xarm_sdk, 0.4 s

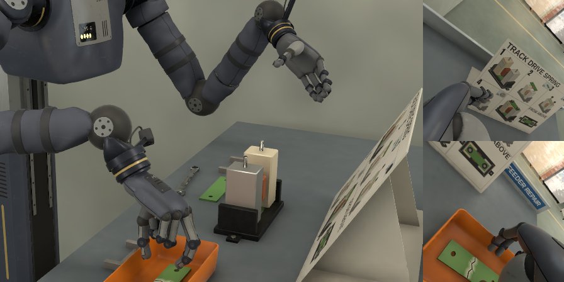R 563 -374 63, 3 -15 -99, 99 15 0, 46, tips 16 16 124, 24 77 126, 6 77 125, -10 41 61, -22 41 55. L 577 125 264, 27 -90 -33, -81 -40 44, 96, tips 15 12 123, 21 -106 124, 4 -106 125, -13 -107 122, -28 -104 102. Base. Camera 1103 -1195 585, -46 83 -32, 87 50 3
right.set_servo_cartesian([563.1, -373.7, 62.7, 179.7, 8.8, 98.5])
right.set_gripper_position(406)
right.move_thumb(15.8, 16.2, 124.5)
right.move_index(23.9, 76.8, 125.6)
right.move_middle(6.3, 77.3, 125.1)
right.move_ring(-10.0, 41.1, 60.8)
right.move_little(-21.9, 40.5, 55.1)
left.set_servo_cartesian([577.1, 124.7, 264.4, 126.8, -56.8, -15.4])
left.set_gripper_position(850)
left.move_thumb(15.0, 12.0, 123.1)
left.move_index(21.1, -105.6, 124.2)
left.move_middle(4.0, -106.2, 125.3)
left.move_ring(-12.6, -106.9, 121.5)
left.move_little(-28.2, -104.4, 102.2)
base.move(0.0, 0.0, 0.0)

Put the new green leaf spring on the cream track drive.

right.set_servo_cartesian([562.5, -374.2, 99.3, 179.9, 8.7, 98.5])
right.set_gripper_position(395)
right.move_thumb(14.8, 17.2, 124.5)
right.move_index(23.8, 76.9, 125.6)
right.move_middle(6.3, 76.5, 125.4)
right.move_ring(-10.0, 41.1, 64.0)
right.move_little(-22.0, 40.5, 56.6)
left.set_servo_cartesian([577.2, 124.8, 264.4, 126.8, -56.8, -15.4])
base.move(-0.1, 0.0, 0.0)
